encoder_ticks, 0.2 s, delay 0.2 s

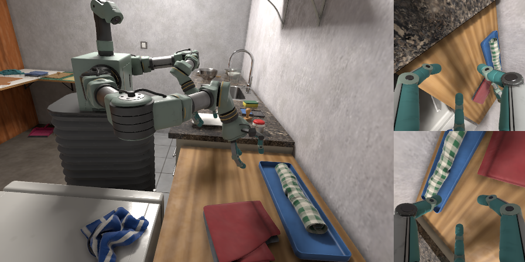R joints 95 67 -91 109 95 -87 -101, 560 -395 143, 49 -7 -87, -86 12 -50, 77, tips 0 -47 147, 40 24 146, -40 23 146. L joints 100 6 -93 116 -144 91 79, 452 -126 165, 47 -33 -82, 85 -8 52, 78, tips 0 47 147, 41 -24 147, -41 -24 147. Torso joints 351. Base. Camera 297 -1001 512, 13 90 -41, 99 -11 6
3126,2805,1009,3283,3124,1053,898,77,0,-47,147,40,24,146,-40,23,146,3182,2117,990,3372,408,3080,2945,78,0,47,147,41,-24,147,-41,-24,147,351,0,0,2048

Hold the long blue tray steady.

done
